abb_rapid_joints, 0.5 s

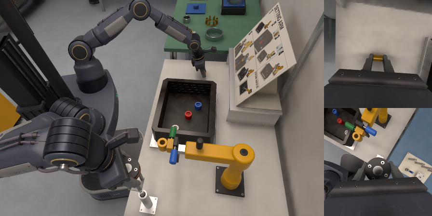R joints -56 -40 -50 94 -47 94 -22, 295 -476 363, 29 9 -95, 29 -96 0, 64. L joints 1 66 -3 63 -19 35 -6, 676 189 17, 28 -8 -96, -26 -96 0, 28. Torso joints 481. Base. Camera 400 -692 884, 0 61 -79, 99 -12 -9
T_ROB_R: MoveAbsJ [-55.8,-40.4,-50.3,94.3,-46.6,93.6,-22.4], vmax, fine, tool0;
T_ROB_R: g_MoveTo 63.5;
T_ROB_L: MoveAbsJ [1.3,65.7,-3.2,62.9,-19.2,35.4,-6.2], vmax, fine, tool0;
T_ROB_L: g_MoveTo 28.2;
Set_torso [481.0];
Set_base [0.0,0.0,0.0];

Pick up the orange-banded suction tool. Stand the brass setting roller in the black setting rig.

T_ROB_R: MoveAbsJ [-55.7,-40.3,-50.2,94.2,-46.5,93.7,-22.4], vmax, fine, tool0;
T_ROB_R: g_MoveTo 53.7;
T_ROB_L: MoveAbsJ [0.6,63.2,-3.9,65.0,-18.9,35.8,-4.6], vmax, fine, tool0;
T_ROB_L: g_MoveTo 0.0;
Set_base [0.1,0.0,0.0];
